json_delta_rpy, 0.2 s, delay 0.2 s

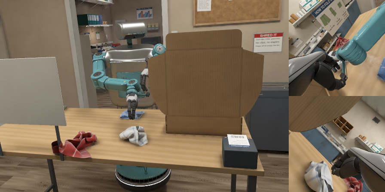R 633 169 102, 49 8 -87, 86 13 50, 0, tips 14 43 124, 21 51 125, 4 50 125. L 457 209 213, 0 -1 -100, -93 36 0, 35, tips 15 -22 124, 21 -72 126, 4 -72 125. Base. Camera 1746 559 536, -93 -27 -27, -26 96 -7

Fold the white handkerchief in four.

{"right": {"position": {"x": 2.8, "y": 3.2, "z": -4.3}, "rotation": {"roll": -0.6, "pitch": 5.3, "yaw": -1.3}, "thumb": {"thumb_x": -1.1, "thumb_y": -11.8, "thumb_z": 3.9}, "index": {"index_x": 0.9, "index_y": 8.1, "index_z": 3.1}, "middle": {"middle_x": -0.3, "middle_y": 6.5, "middle_z": 2.1}}}
